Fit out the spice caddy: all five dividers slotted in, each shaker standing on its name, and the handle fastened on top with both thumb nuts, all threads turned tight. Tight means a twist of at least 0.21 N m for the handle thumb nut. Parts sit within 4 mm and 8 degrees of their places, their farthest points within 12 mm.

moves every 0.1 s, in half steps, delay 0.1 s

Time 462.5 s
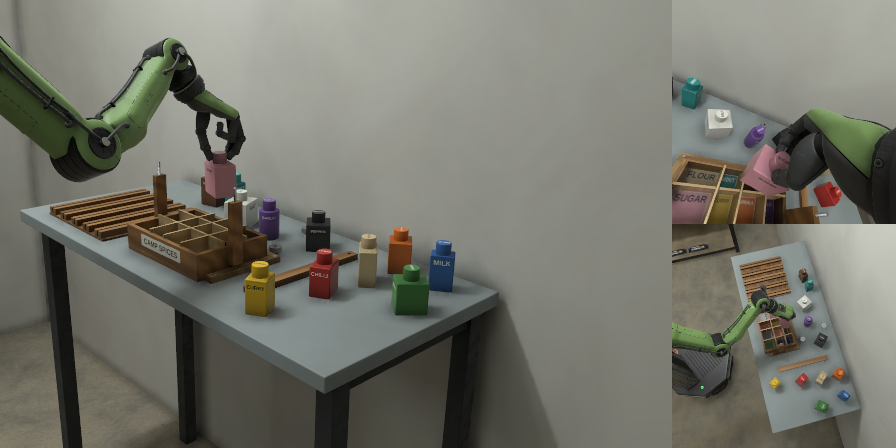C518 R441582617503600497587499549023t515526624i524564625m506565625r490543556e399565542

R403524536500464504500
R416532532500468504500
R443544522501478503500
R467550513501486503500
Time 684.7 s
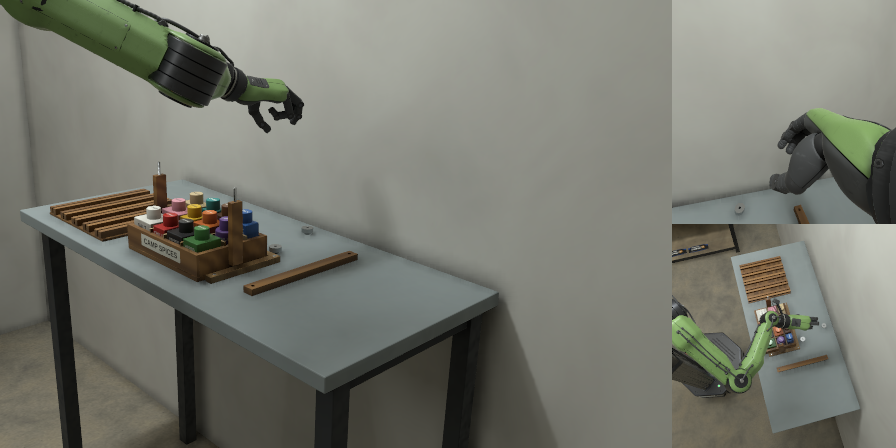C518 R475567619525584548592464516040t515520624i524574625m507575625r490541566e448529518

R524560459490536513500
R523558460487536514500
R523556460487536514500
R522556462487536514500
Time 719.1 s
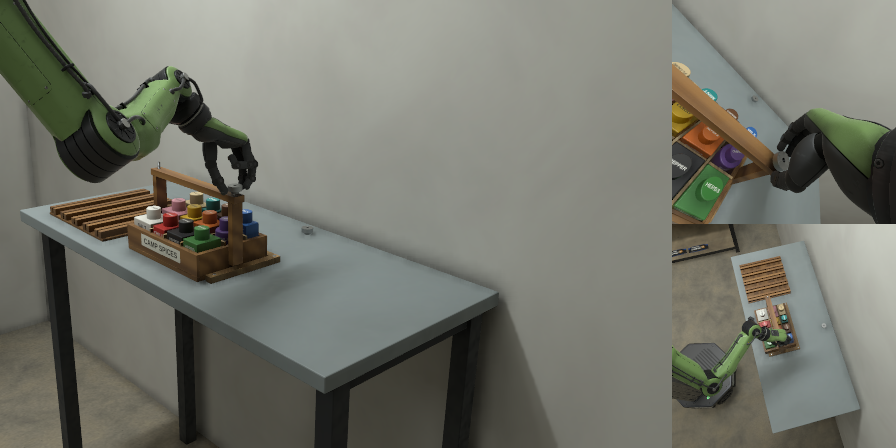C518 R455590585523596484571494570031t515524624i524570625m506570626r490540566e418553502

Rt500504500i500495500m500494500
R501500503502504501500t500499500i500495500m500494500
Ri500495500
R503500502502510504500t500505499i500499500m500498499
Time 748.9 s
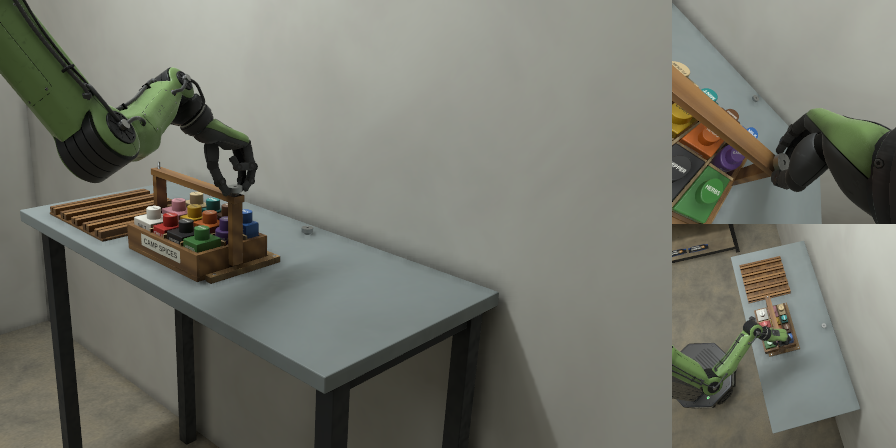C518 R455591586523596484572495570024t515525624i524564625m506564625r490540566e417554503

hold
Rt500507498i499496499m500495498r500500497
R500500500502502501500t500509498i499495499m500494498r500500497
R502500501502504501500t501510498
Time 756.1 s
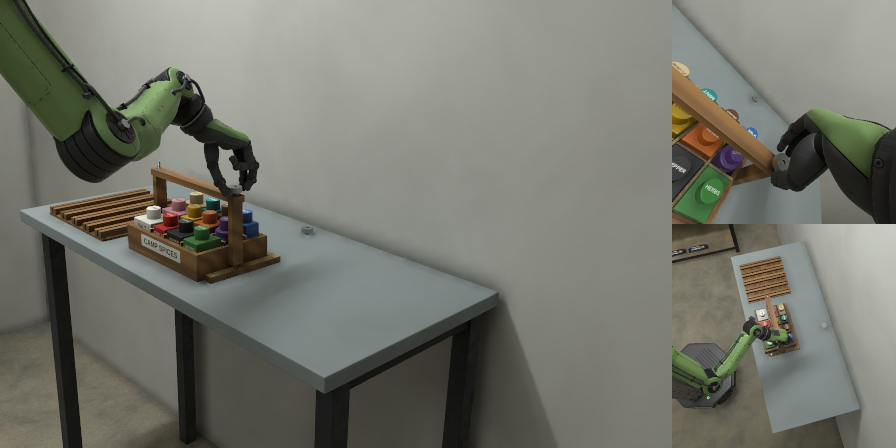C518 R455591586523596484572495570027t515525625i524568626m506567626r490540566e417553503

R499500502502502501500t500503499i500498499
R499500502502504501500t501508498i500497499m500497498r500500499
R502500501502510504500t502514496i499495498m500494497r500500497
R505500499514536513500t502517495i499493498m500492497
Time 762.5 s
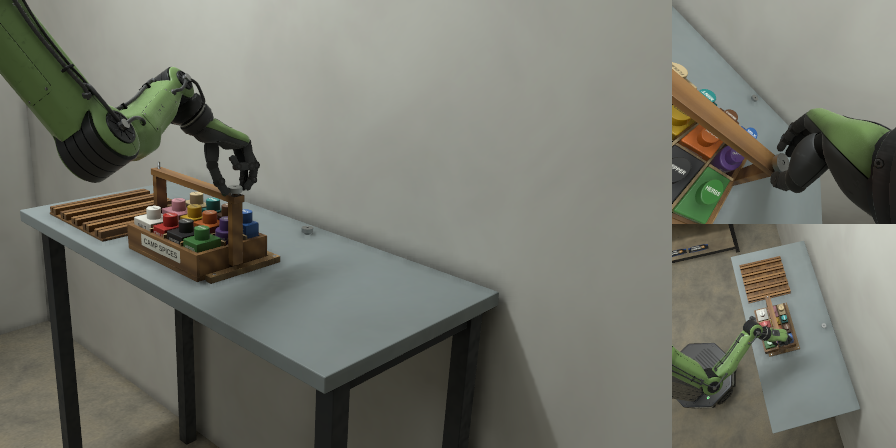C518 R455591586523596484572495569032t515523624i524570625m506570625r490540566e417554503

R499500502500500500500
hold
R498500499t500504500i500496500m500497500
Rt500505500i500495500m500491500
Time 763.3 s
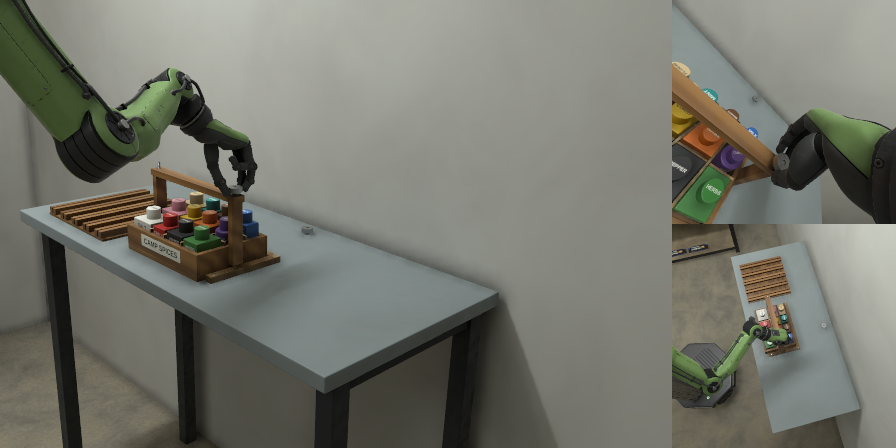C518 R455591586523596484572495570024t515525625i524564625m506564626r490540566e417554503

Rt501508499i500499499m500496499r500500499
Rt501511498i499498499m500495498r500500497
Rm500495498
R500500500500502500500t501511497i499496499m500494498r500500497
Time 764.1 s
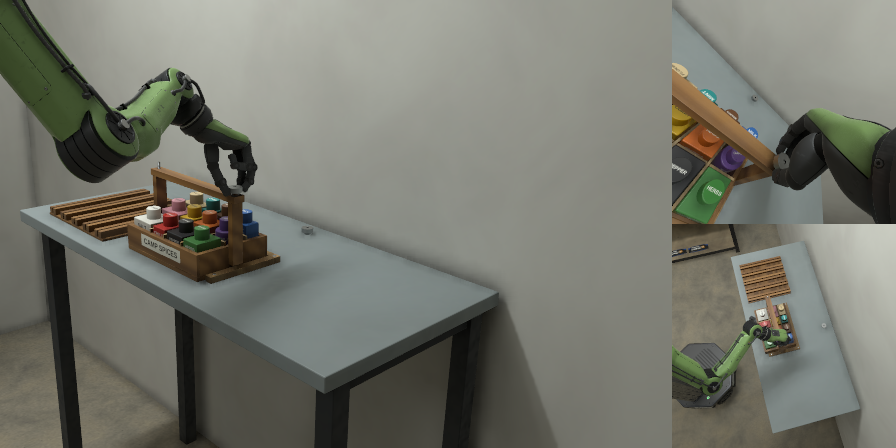C518 R455591586521596485573495568021t515527624i524563625m506563625r490540561e417554503

R506498497525566521500t502513497
R507498495530582524500r500501498
R506500494529584522500r500501498
R504500493527584518500t502515496i499495498m500493497
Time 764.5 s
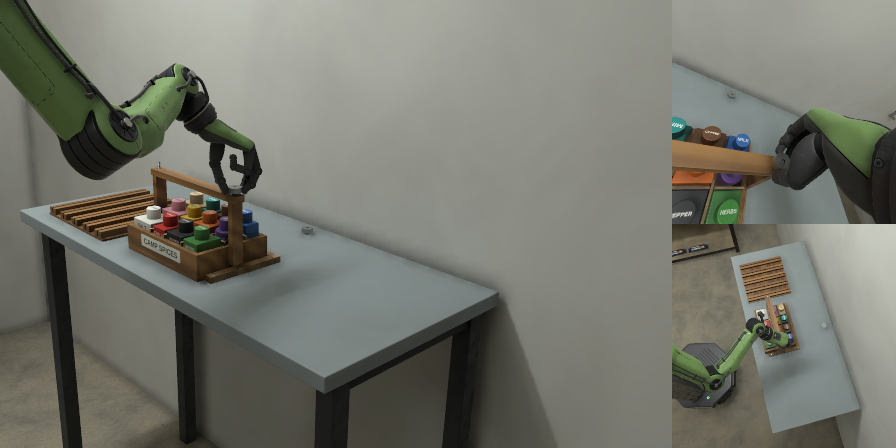C518 R456591585503600496596498528020t515527624i524563625m506562625r490541558e417553507

R503500495522586518500t502516495i499494498r500501499
R502500497513586517500r500501499
R501498498507578516500t501512497i499496499m499495498
R500498500502548508500t501504499i500499500m500498500
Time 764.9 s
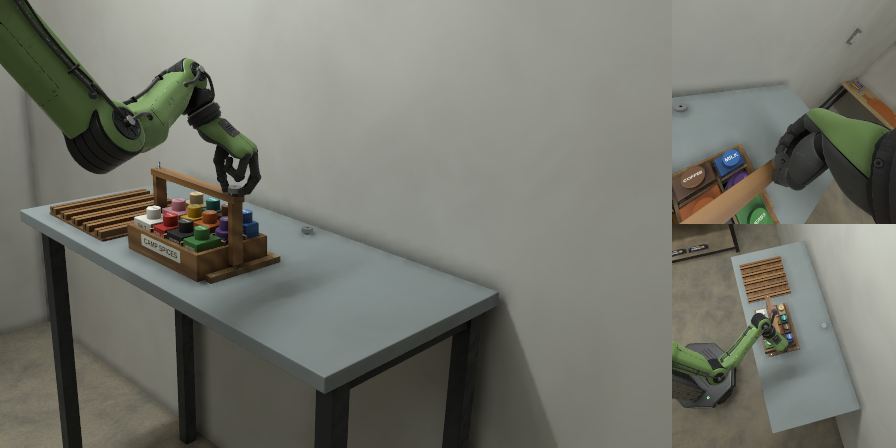C518 R456591585493599510595510469020t515527624i524562625m507562625r490543556e416554515

R500498500502510501500t500499500i500501500m500501500r500499501
R500498500499466495500t501498500i500502500m500502500
R498500503495432488500t501497500i500504500m500504500
R497500505488416484500t500496500i500505500m500505500
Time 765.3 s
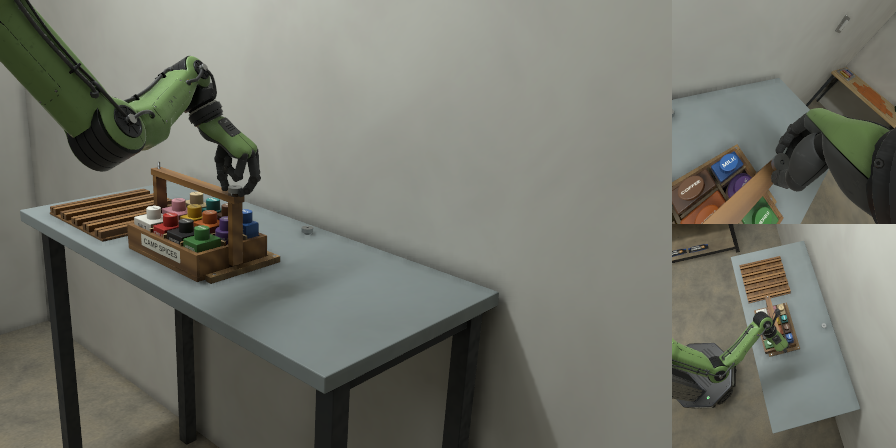C518 R456591585494599510595509471024t515525625i524564625m506563625r490542557e416553517

R494500506481414484500t500497500i500505500m500506500r500499504
R494500506475416483500t500499500r500499505
R493502508472416481500t500507500i500496501m500496501r500499509
R492502507469416477500i500496501m500496501
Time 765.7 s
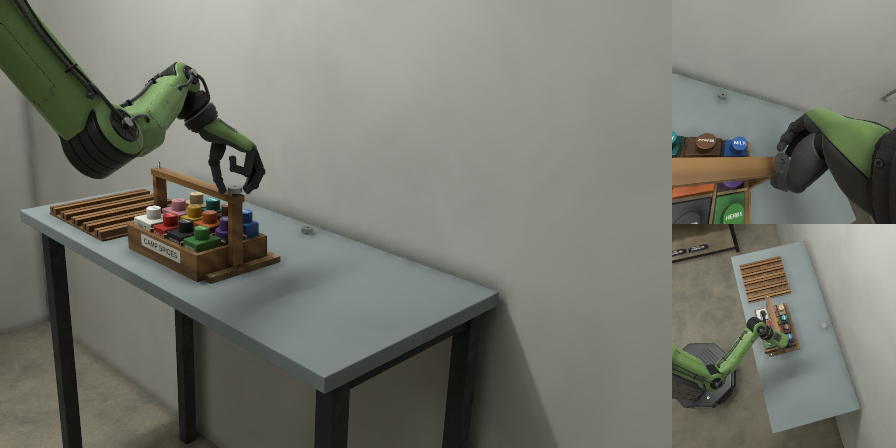C518 R456591585504600495595498530032t515522625i524569625m506570625r490541561e417553508

R493502505472422477500i500495500m500496500
R495502501484452484500t500501500i499494500m500495500
R499500502498490496500t500506499i499496499m500497499r500500499
R503500499512534512500t501512497i499495499m500495498r500500497
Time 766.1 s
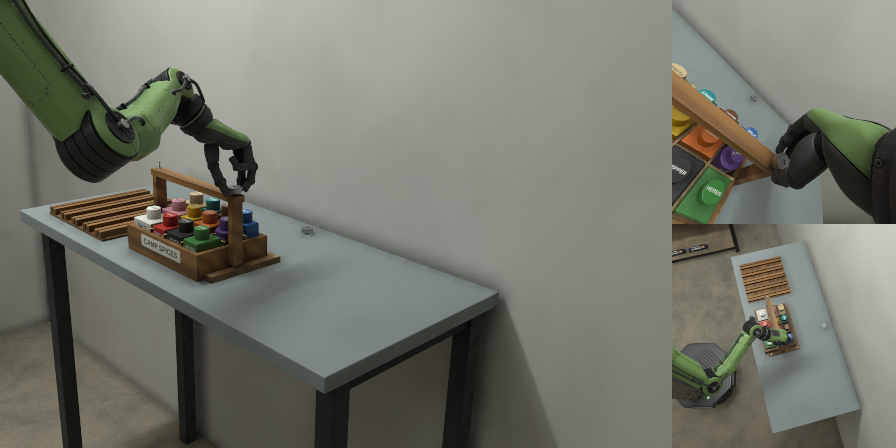C518 R455591586522596485573494568022t515527625i524563626m506565626r490540566e417553503

R506500497525566521500t501518494i499493497m500493496
R506500494530582524500t502517495i499494498r500500497
R506498494529586522500t502517495i499493497m499492497r500500497
R506498494527586518500i499493498
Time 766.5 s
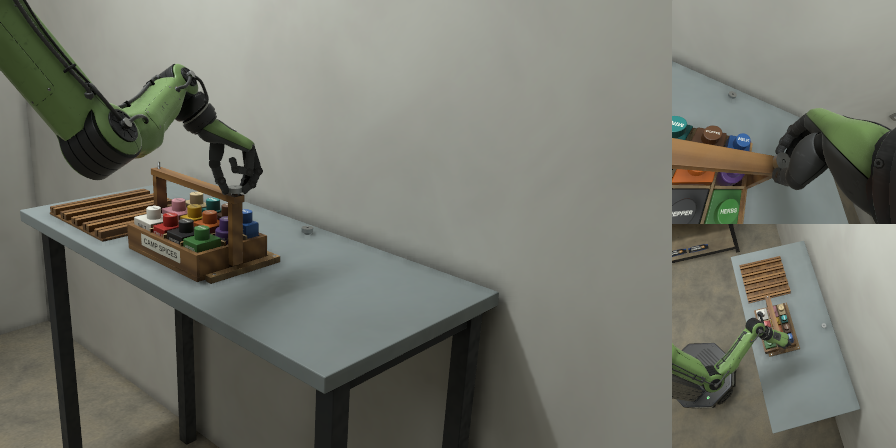C518 R455591585503600495596498529020t515529624i524562625m507564624r490541563e417554506

R504500493522586518500r500500497
R501500494514586515500m500493498r500500497
R502500497507580516500t501513497i499495499m500495499r500500498
R501498498502548508500t500504499i499498499m500498499r500500501
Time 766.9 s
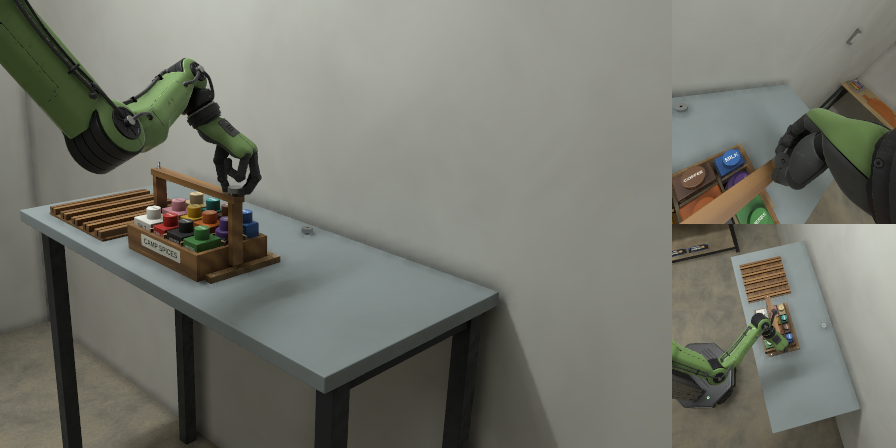C518 R456591585494599511595509469019t515528624i524562625m506563624r490541559e416554514

R498498499501508503500t500499500i500501500m500501500r500500502
R498500499499464495500t501498500i500503500m500502500
R497500501495434488500t500497500i500504500m500504500
R496498502488418484500t500497500i500505500m500505500
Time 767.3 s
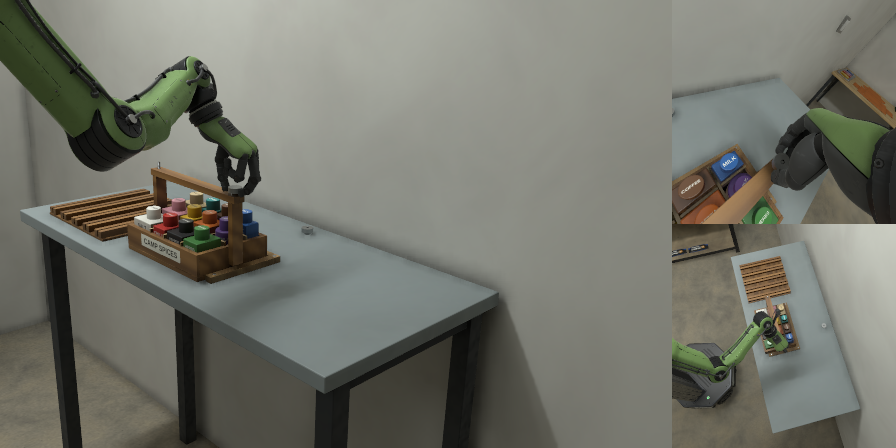C518 R456591585494599510595509471024t516525625i524563625m506564624r490541561e416553517

R496498507482414483500t499497499m500503500
R495500509476414481500t500498499i500504500r500500502
R492502509472414481500t500507500i500496500m501498501r500500505
R492502507469416477500t500506500i500496500m501497501
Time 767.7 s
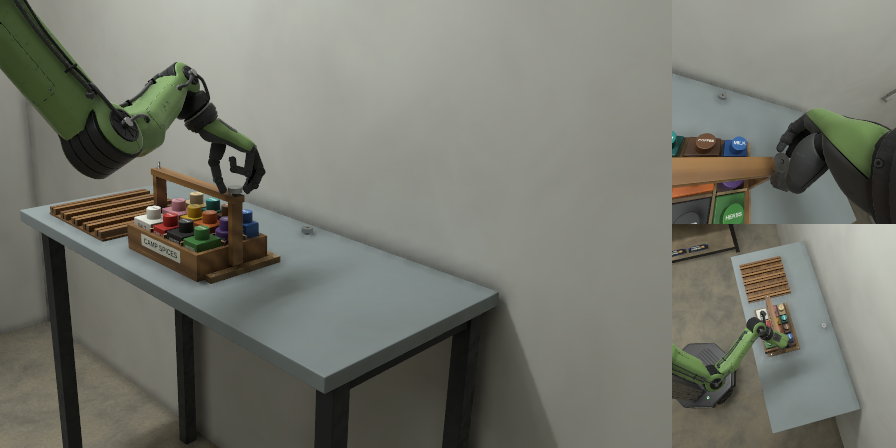C518 R456591585504600495595498531031t515522624i524568625m506568624r490541562e417553508

R493502505470422476500t500507500
R495502501481452484500t500499500i500495500m500495500
R499502502498490496500t499499500m500495500
R504500500514534513500t499504499i499499499m500499499
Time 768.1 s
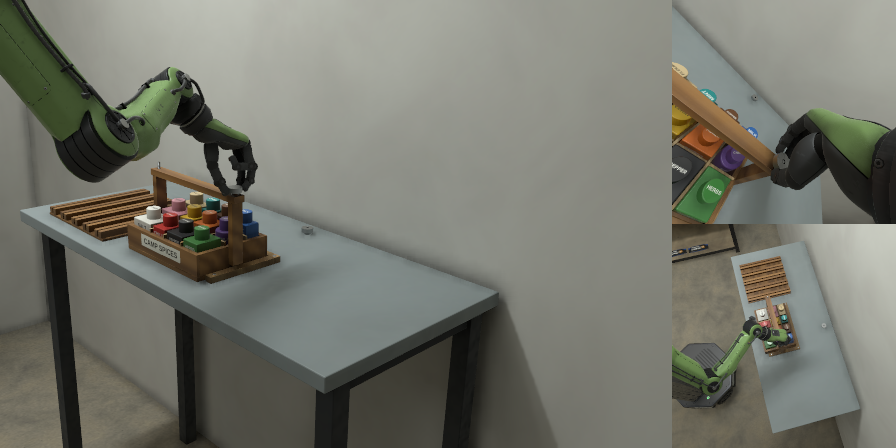C518 R455591586522596484573495568023t516526625i524563626m506565626r490541566e417554503

R506500497525566521500t500511498i499498499m500498499r500500498
R506500494530584524500t501515497i499498499m500498498r500500497
R506498494531586523500t502512497m500496498
R506500494527586518500t502513497i499495499m499494498r500500497
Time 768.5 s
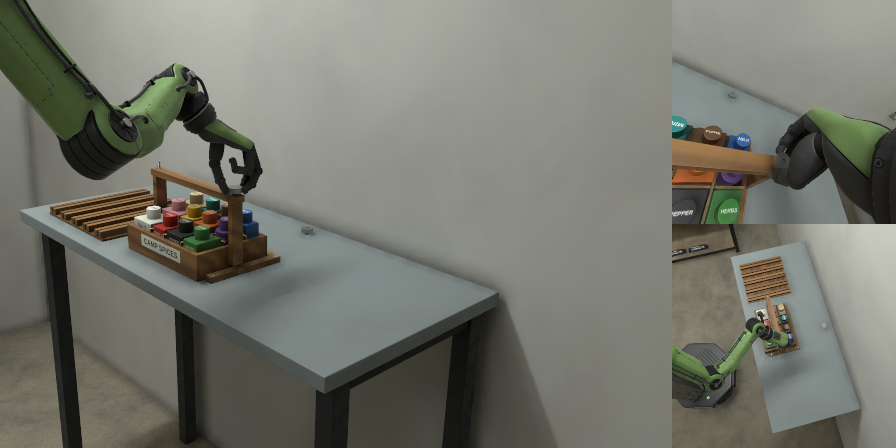C518 R455591585503600495596498528020t515529624i524563625m507565625r490541563e417554507

R506500494522586518500t502512497r500500497
R504500493514586515500t502512497
R503500495505578515500t502510498i499497499m500496499
R499500497502548508500t500504499i500499500m500499500r500500501
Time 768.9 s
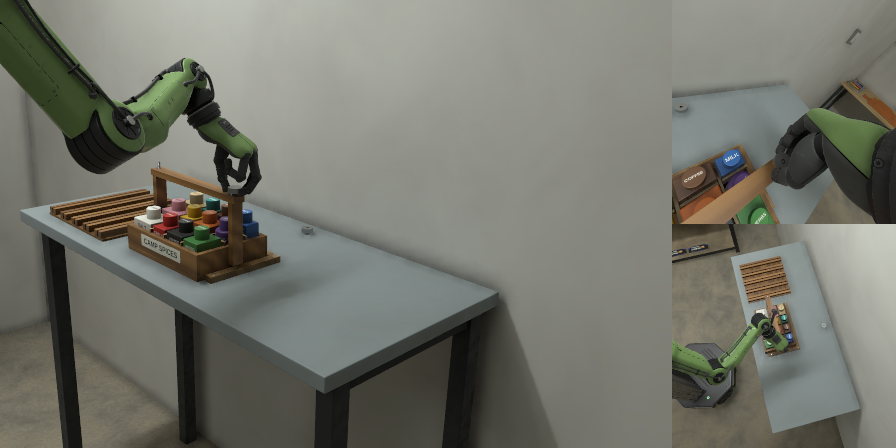C518 R456591585494599511595509469020t516528625i524562625m506563624r490541560e416554515

R498500499501510503500t499500500i500501500m500502500
R498500499499464495500t499498500i500503500m500503500
R499500502495432488500t499497500i500504500m500504500
R498498503488416484500t499497499i500505500m500504500
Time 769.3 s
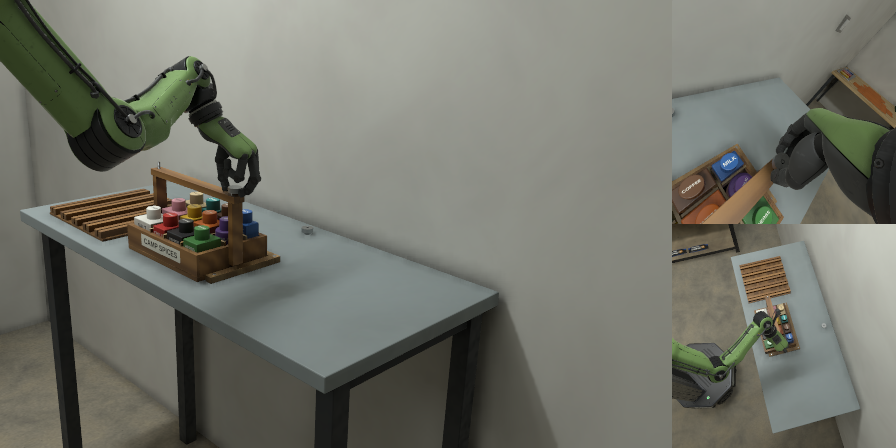C518 R456591585494599510595509471025t516525625i523564625m506565624r490541561e416553517

R497498505482414483500t500498499m500502500
R495500509476414481500i500503500m500501500r500500502
R492502509472416481500t500499500i500502500m500501500r500500503
R492502507469416477500r500500503
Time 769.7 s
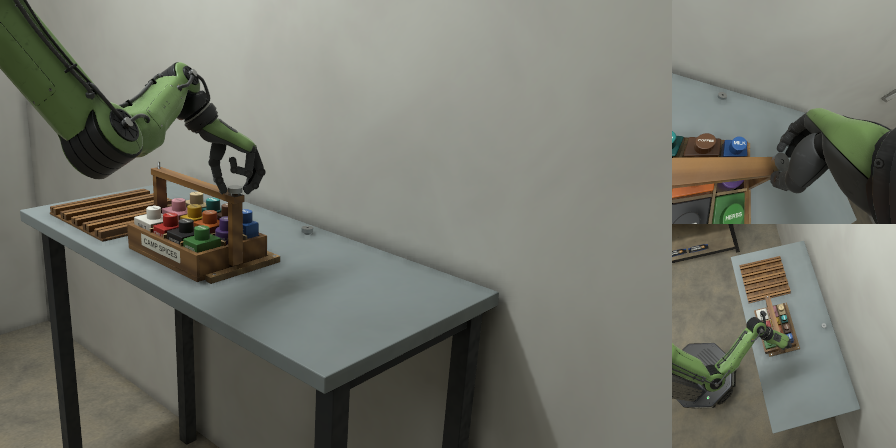C518 R456591585504600495595498531031t515523624i524569625m506568624r490541562e417553508

R491500504470420476500m500501501r500500503
R495500501482448483500t500501500m500501501
R497500501492480493500
hold
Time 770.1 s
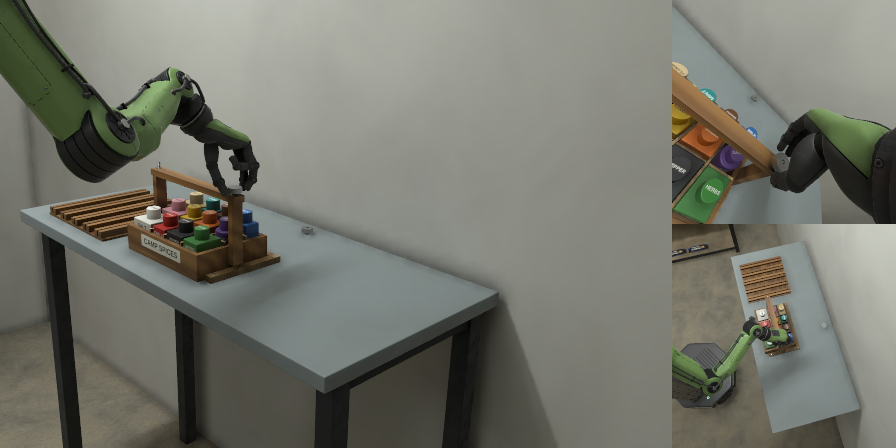C518 R455591585523596484572494570032t515523624i524570625m506570625r490541566e417553503

hold
hold
hold
R500500500t500505500i500496500m500495500
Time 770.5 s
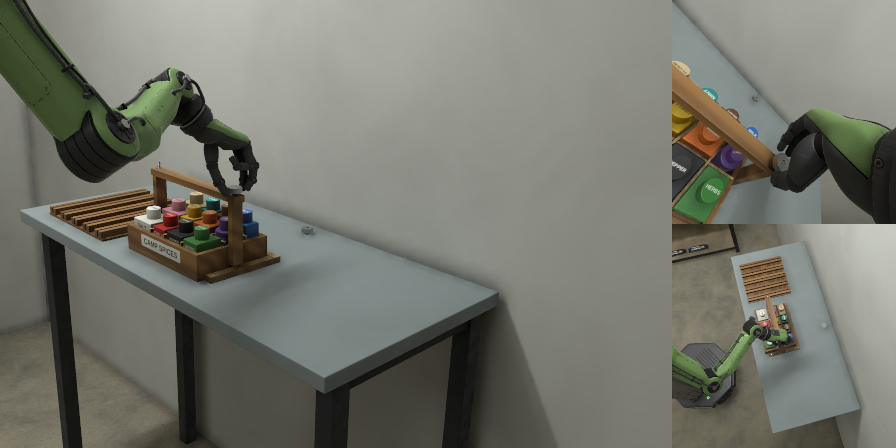C518 R455591586523596484572495570031t515524624i524570625m506570625r490541566e417554503

R499502502
R499502502502502501500i500496500m500495500
Rt500499500i500496500m500495500
R502500501502504501500i500496500m500495500
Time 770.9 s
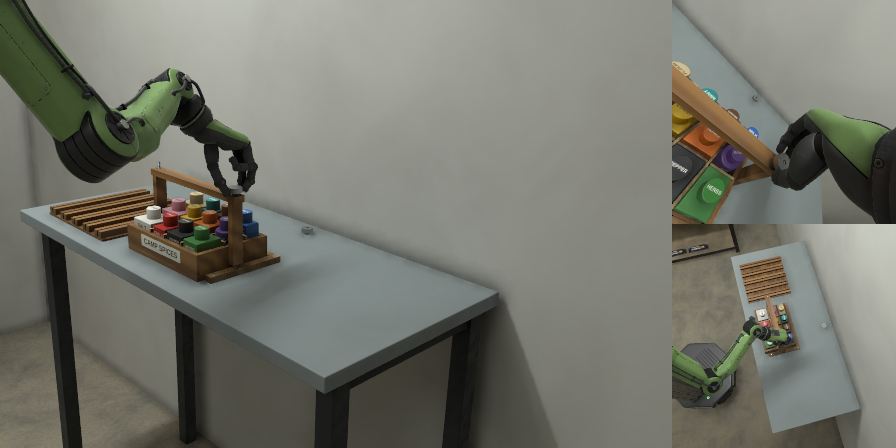C518 R455592586522596484572495569024t515526624i524566625m506565626r490541566e417554503

R502500501502510504500i500496500m500500499
R504498498514536513500t501506499i500499500m500499499
R505498496525564521500t501510498m500498498r500500497
R506498494531582523500t501510498i499499499m500496499
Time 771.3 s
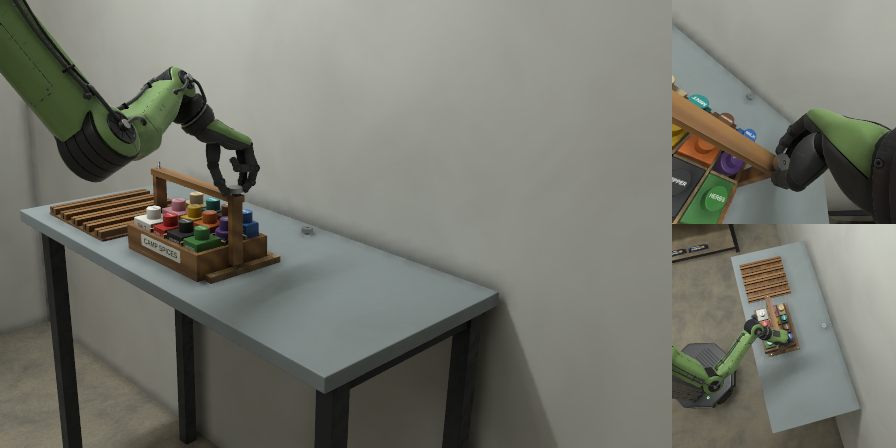C518 R455592586514598487583495556023t515526624i524563625m506564625r490541566e417554504

R506498494529584522500t501510498i499497499m500496499r500500497
R507500492526586520500t501510498i499496499m500494498r500500497
R504500493520586517500r500500497
R504500493514584515500t501511498i500496499m500493498
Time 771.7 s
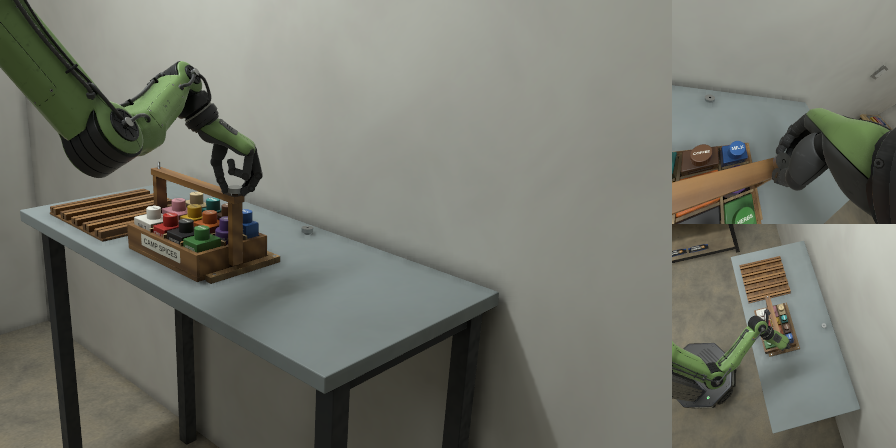C518 R456592585497600505600503498020t515528624i523562625m506564625r490541562e417554510

R503500495508578514500t501508498i500497499m500495499
R499500497502548508500t500503499i500499500m500499500r500500501
R498500499499510502500t500500499i500502500m500502500
R498500499499466495500t500498500i499503500m500503500
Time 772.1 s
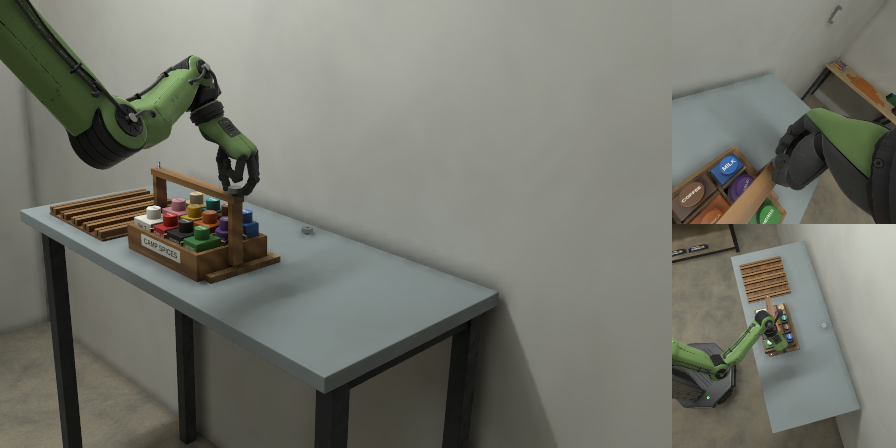C518 R456591585493599512589512457021t515527624i524562625m506564625r490541561e416553519

R497500501495434488500t500497500i500505500m500504500
R498498503488418484500t499497500i500505500m500504500
R496498507482414483500
R495500509476414481500t500499500i500503500m500502500r500500502
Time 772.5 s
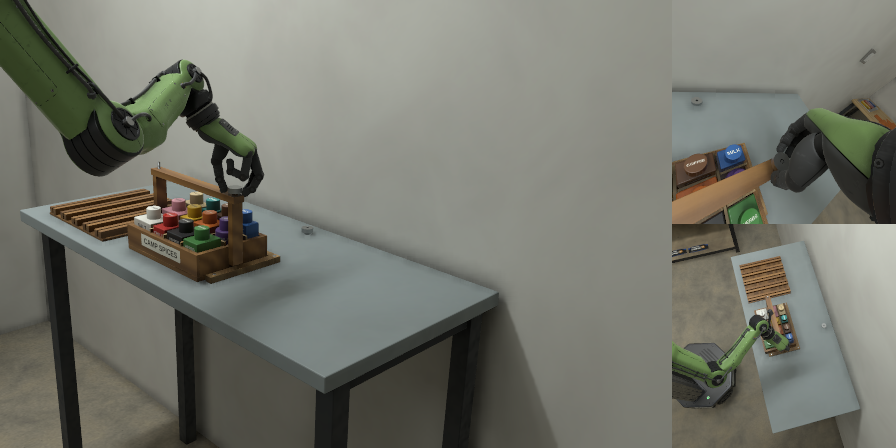C518 R456591585497600504600503500029t515523624i523567625m506568625r490541561e417554512

R492502509470414480500t500506500i500497500m500496500r500500505
R493502508469414477500
R493502505472422477500
R495502501484452484500t500500499i500496500m500496500r500500501
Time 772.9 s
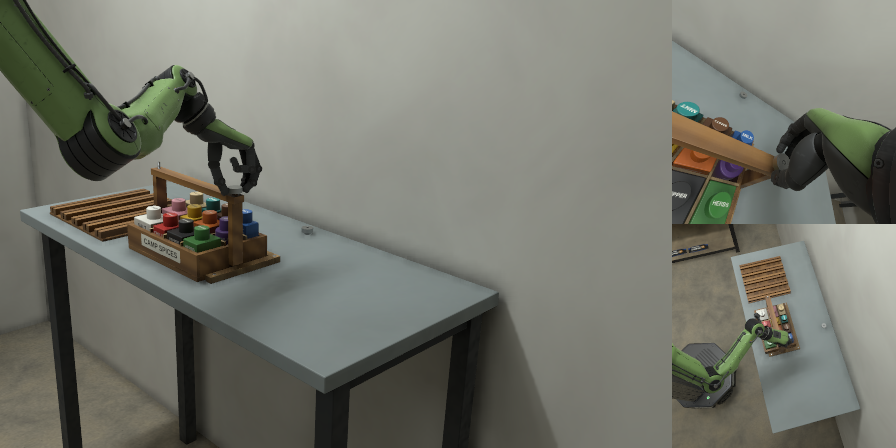C518 R455591586515598487582495557025t515525625i524565625m506565625r490541566e417554505

R500500500498490496500m500498500
R504500500512534512500t500501500i500501500m499500500
R505500499525566521500t500508499i500499500m500499499r500500499
R505498496530582524500t501514497i499497499m500496498r500500497
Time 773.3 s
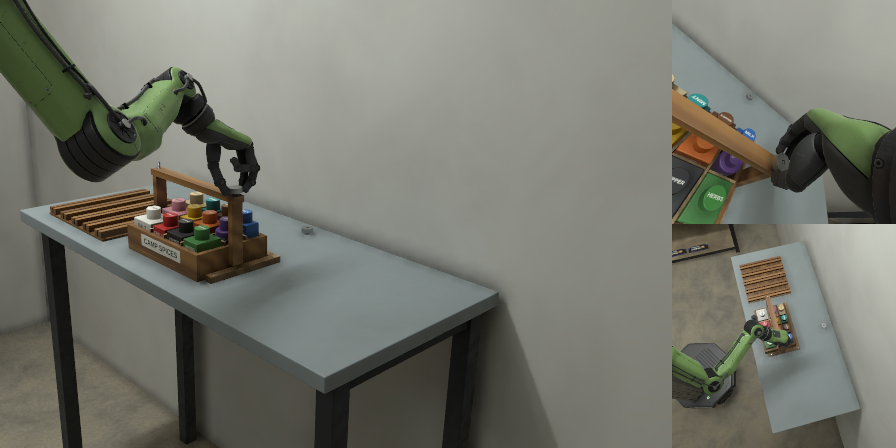C518 R456592586514598487583495556024t515525624i524564625m506564625r490541566e417553504

R506498494531586523500t502518495i499494498m500493497
R506498494527586518500t502516496r500500497
R504500493522586518500t501510498i500497499m500494498r500500497
R503500495513586517500
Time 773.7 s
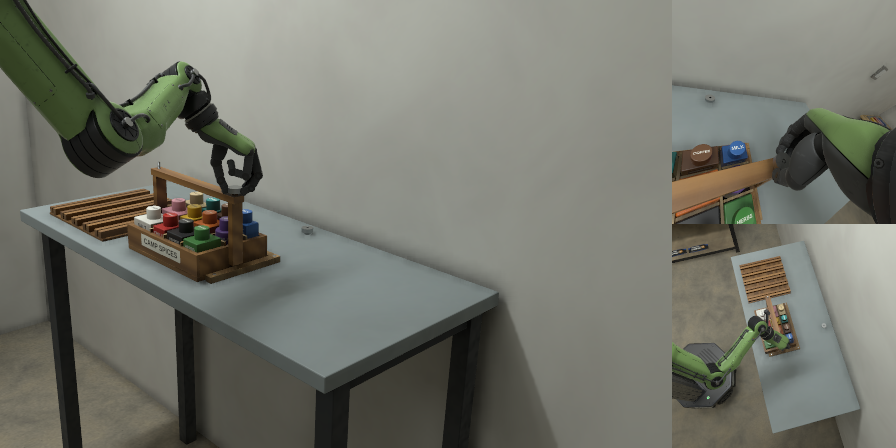C518 R456592585497600505600503499020t515528624i523562625m506563624r490541563e417554510

R502500497507580516500t501508498m500496499
R501498498502548508500t500503499i500499500m500499500r500500501
R499498497500508500500t500500499i500501500m500501500
R498500499499464495500t500498500i499503500m500502500
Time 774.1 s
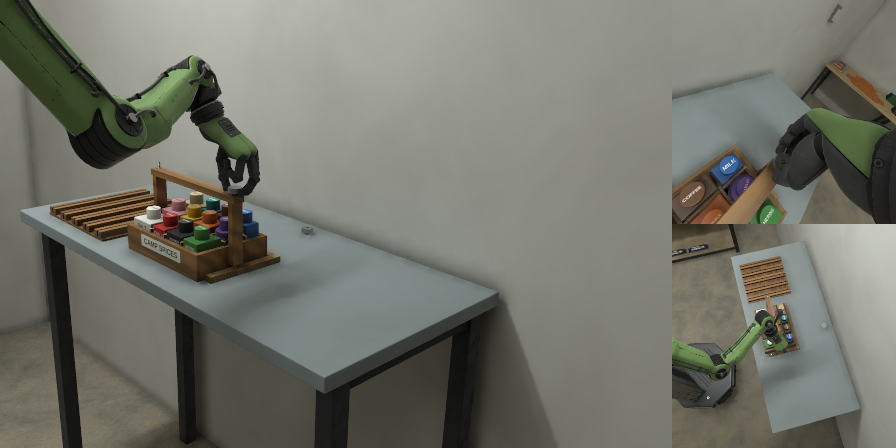C518 R456591585493599512589512457021t514527624i524562625m507564624r490541562e416553519

R497500501495434488500t500497500i499504500m500503500r500500501
R496498502488418484500i500504500m500504500
R497500505482414483500
R495500509475414483500i500502500r500500501
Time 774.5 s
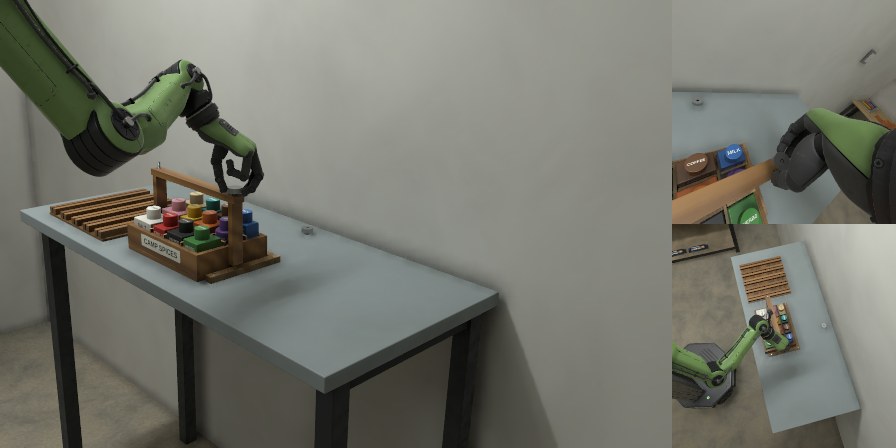C518 R456591585497600504600503501028t515524624i523566625m507568624r490541563e417554511

R492502509472416481500t500505500i500498501m500497501r500500503
R493500508469416477500t500506500
R493502505472422477500i500497500
R495502501482452483500t500500499i500495500m500495500
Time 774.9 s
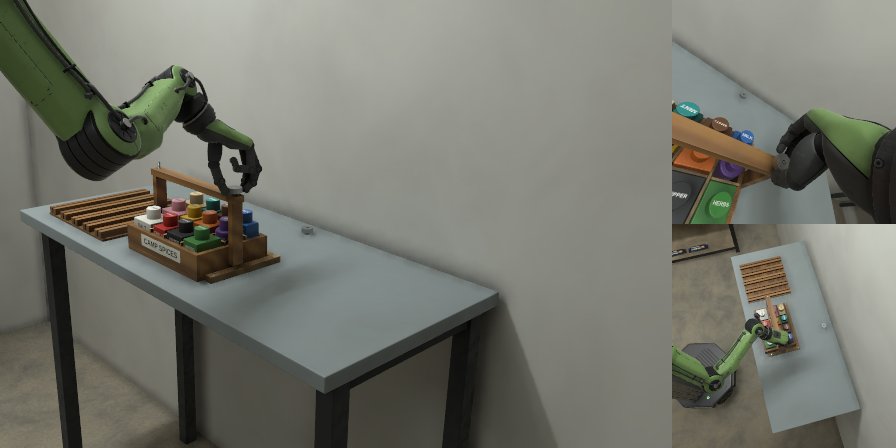C518 R455591586515598486582495557025t516526625i523566626m507566625r490541565e417554505

R500502500498490496500t499504499i500498499m500499499
R505500499514534513500t500509498i500496499m499496498r500500499
R505500499525566521500t501513497i499496498m499496498r500500497
R505498496530582524500t502514497
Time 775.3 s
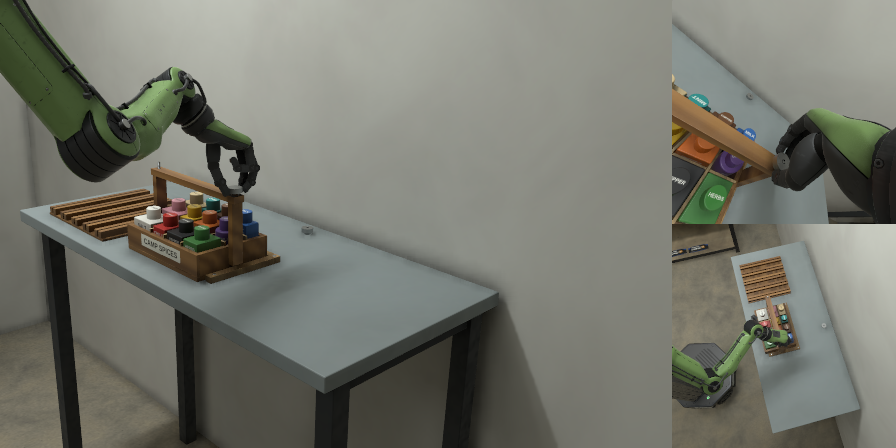C518 R455592585514598487583495556022t514527624i524563625m506564624r490541565e417554504

R506498494531586523500t503514497i499495499m500496499r500500497
R506498494528588519500t504515496i499494498m500495498r500500497
R505500496522586518500i499493498
R505500496513586517500t503515496r500500497
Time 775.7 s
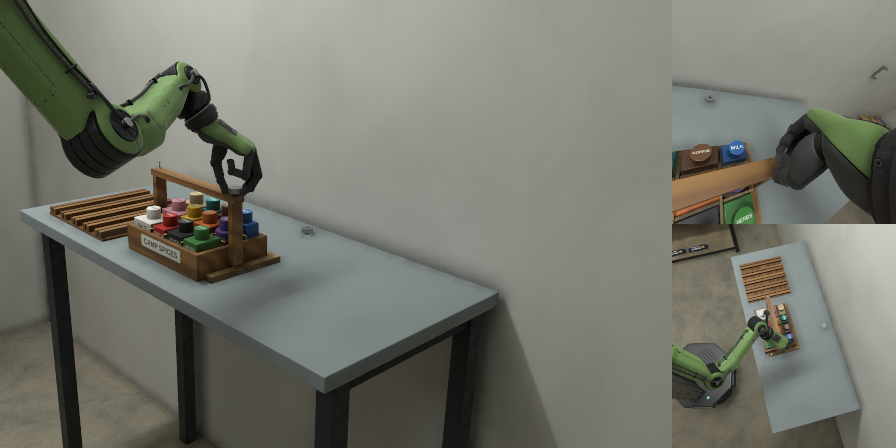C518 R456592585497600505600503499020t515528624i523563625m506563624r490541561e417554509

R504498498505580515500t502512497i499495499m500497499
R501498498502550508500t501504499i500499500m500499500r500500501
R500498500501510503500t501500500i500501500m500501501
R499500497499466495500t501498500i500503500m500502500
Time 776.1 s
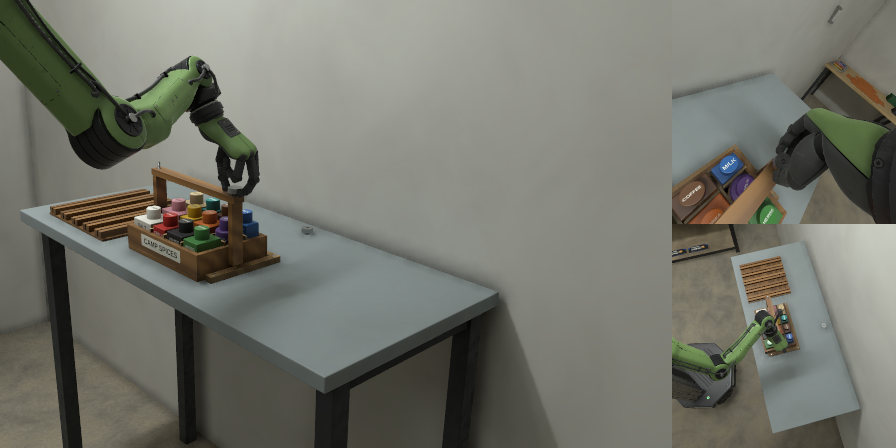C518 R456592585493599512590512457022t514527624i524563625m506563624r490541560e416553519

R499500502495434488500t501497500i500504500m500503500
R498500503488418484500i500504500m500504500
R496500507481414484500t500498500
R495500509475416483500i500502500m500503501r500500502
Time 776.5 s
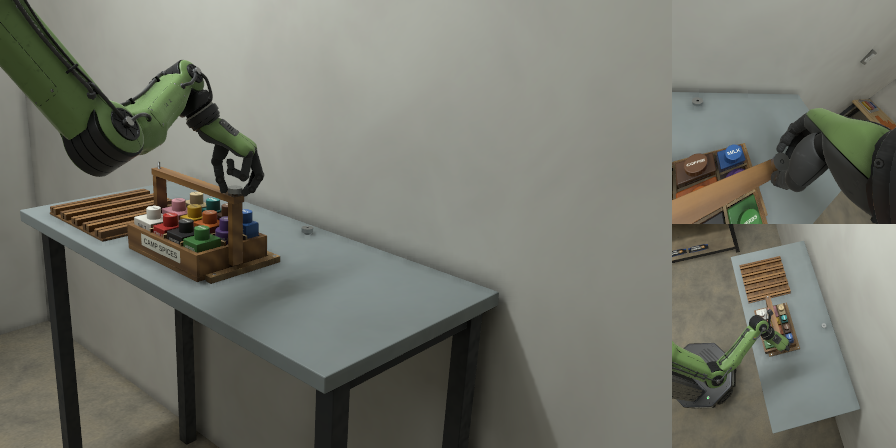C518 R456591585497600504600503501029t515524625i524567625m506567624r490541561e417554511

R492500509472416481500r500500503
R492500507469414477500i500502501m500502501r500500504
R491502504470420476500i500501500
R495502501482450483500i500501500
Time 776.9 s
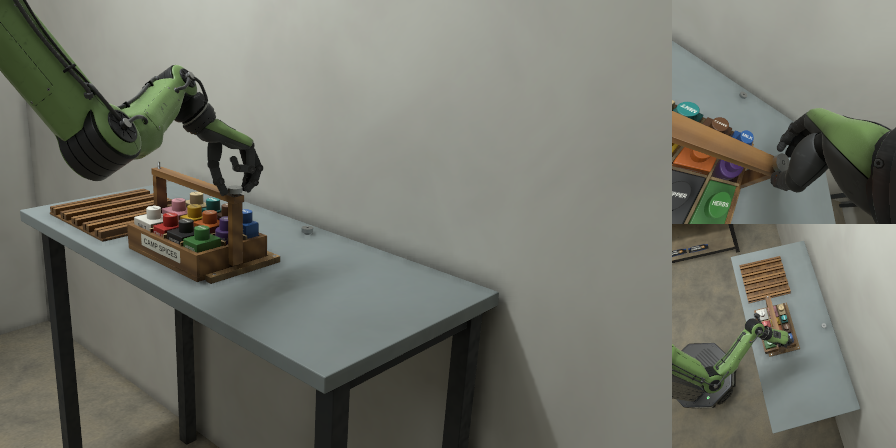C518 R455591586515598486582495558032t515523625i524570625m506569625r490541564e417554505

R497502501492480493500
Rt500501500r500500501
hold
hold
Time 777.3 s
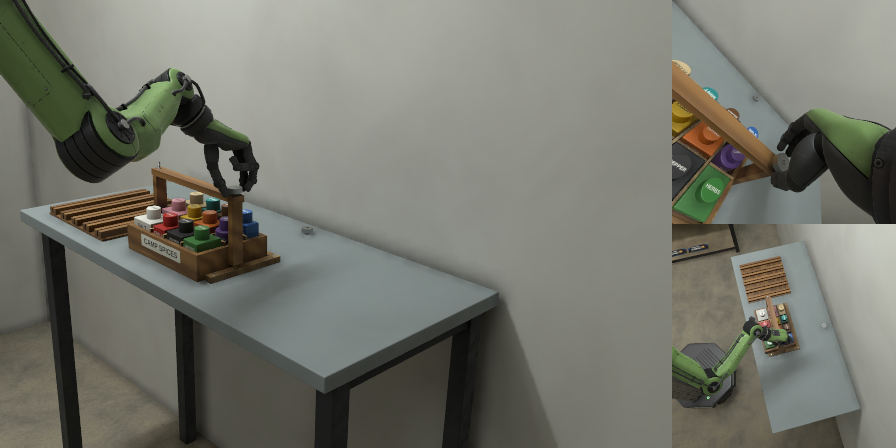C518 R455592586523596484571495570032t515523625i524570625m506570625r490541566e417554503

hold
Rt500506500i500492500m500495500
Ri500491500
Rt500506500i500495500m500495500
Rt500500499i500496500m500495500
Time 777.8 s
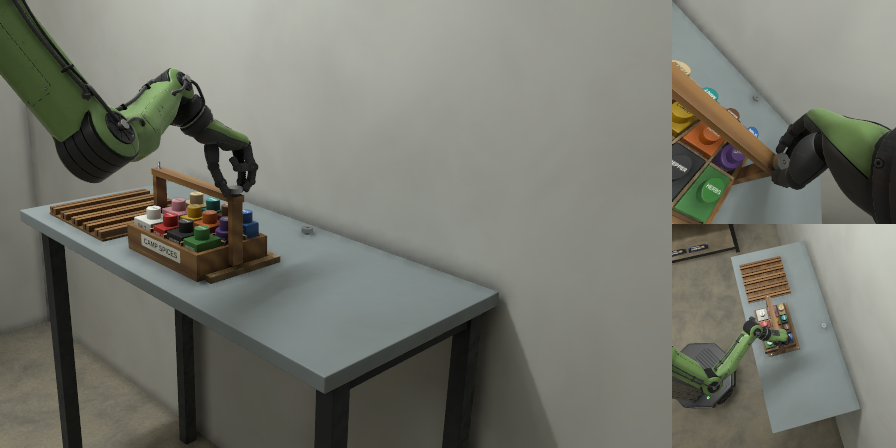C518 R455592586522596484572495570023t515527625i524563625m506566625r490541566e417554503

Rt501505498i499498499m500498499
Rt501512497i499495499m500496498r500500497
Rt502514497
Rt501513497r500500497
Rt501513497i499495498m500496498r500500497
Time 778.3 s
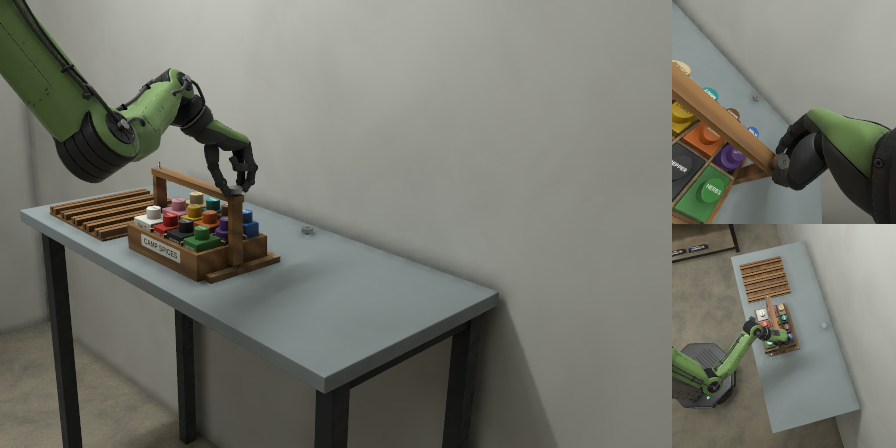C518 R455592586522596484572495570021t515528624i524562625m506564625r490541564e417554503

R501498503502502501500t501512497m500495498r500500497
R502498501502504501500
R502498501502504501500r500500497
R503498499508522507500t502514496i499494498m500494498
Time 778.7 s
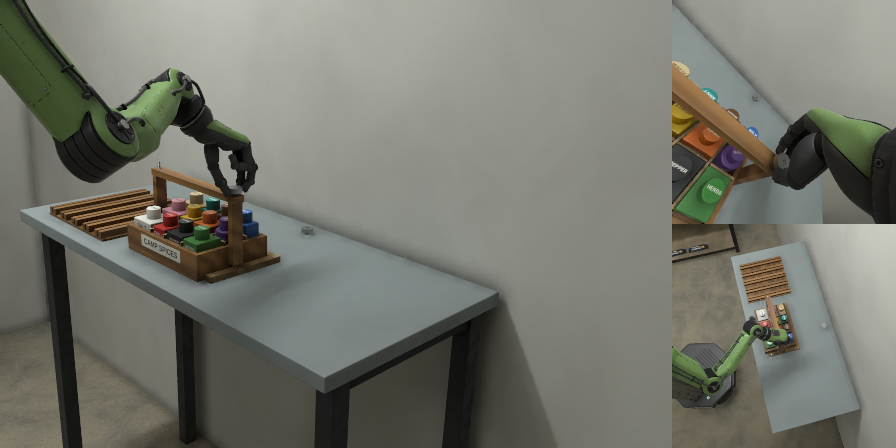C518 R455592586522596484573495569020t514528624i524562625m506564625r490541561e417554503

R505498499520552517500t502516495r500501497
R506498497528576523500i499493498
R507498495531584523500r500501498
R506498494528586519500r500501498
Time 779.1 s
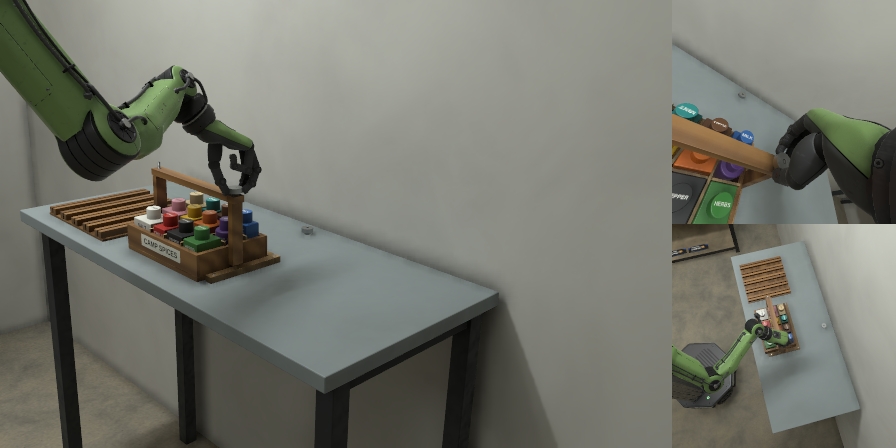C518 R455592586508599491590497543020t514529624i524562625m506564625r490541558e417554506

R504498493525586517500
R503498495518586517500
R503498495510584515500t502511498i499496499m500496499r500501500
R502498497505564512500t501506499i499498500m500498500
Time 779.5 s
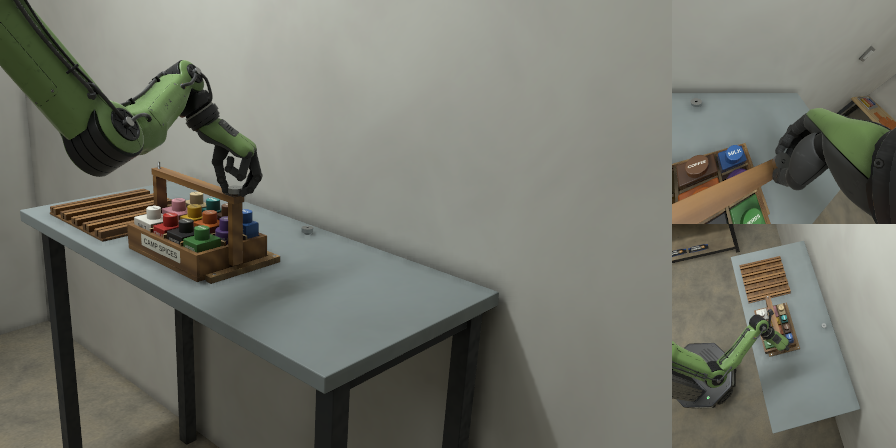C518 R456592585495600508598507484020t514528624i524562625m506564625r490542556e417554513

Rt501500500i500501500m500500501r500499500
R498500499499488497500t501499500i500502500m500502500r500499500
R498500499496448491500t501498500i500503500m500503500
R496500502492424486500t501497500i500504500m500504500
